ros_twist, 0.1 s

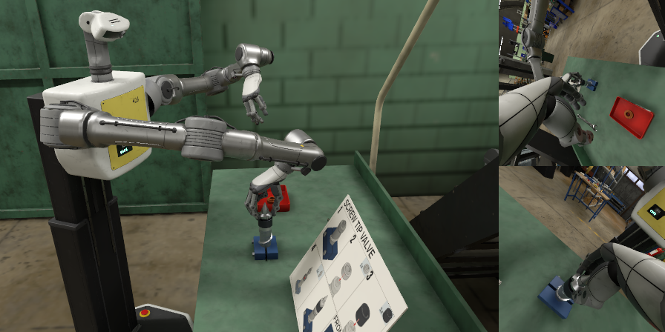R 566 17 137, 1 0 -100, -86 -51 0, 32, tips 15 26 134, 25 75 135, 7 75 135, -11 47 60. L 446 349 336, 44 12 -89, -3 99 12, 53, tips 13 -16 134, 26 -85 136, 7 -85 135, -11 -44 71. Base. Camera 915 -1043 784, -32 86 -40, 94 34 -2

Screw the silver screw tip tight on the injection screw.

right_twist: {linear: {x: 0.000, y: 0.000, z: 0.000}, angular: {x: 0.01, y: -0.01, z: -1.92}}
right_gripper: {position: 0.018}
right_thumb: {thumb_x: 0.000, thumb_y: 0.000, thumb_z: 0.000}
right_index: {index_x: 0.000, index_y: 0.000, index_z: 0.000}
right_middle: {middle_x: 0.000, middle_y: 0.000, middle_z: 0.000}
right_ring: {ring_x: 0.000, ring_y: 0.000, ring_z: 0.000}
left_twist: {linear: {x: 0.000, y: 0.000, z: 0.000}, angular: {x: 0.00, y: 0.00, z: 0.00}}
left_gripper: {position: 0.053}
left_thumb: {thumb_x: 0.000, thumb_y: 0.000, thumb_z: 0.000}
left_index: {index_x: 0.000, index_y: 0.000, index_z: 0.000}
left_middle: {middle_x: 0.000, middle_y: 0.000, middle_z: 0.000}
left_ring: {ring_x: 0.000, ring_y: 0.000, ring_z: 0.000}
cmd_vel: {linear: {x: 0.000, y: 0.000}, angular: {z: 0.00}}
